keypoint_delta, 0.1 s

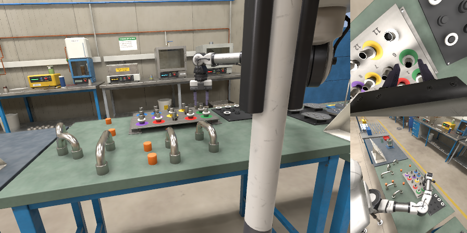R 126 229 994, -1 100 1, 99 1 -16, 47. Base. Camera 313, -2 29 96, 100 6 0

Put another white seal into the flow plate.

R515484508499501501499501500 B500500500
